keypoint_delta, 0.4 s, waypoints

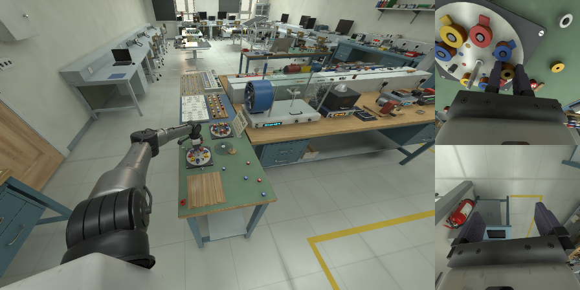R 373 273 -489, 0 100 0, -36 0 93, 94. L -146 710 696, -1 100 0, -33 0 94, 24. Base. Head 69 45. Camera 751, 0 70 71, 100 0 0

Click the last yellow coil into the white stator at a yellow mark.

R500500500 L500518500508500477492500523 B500500500
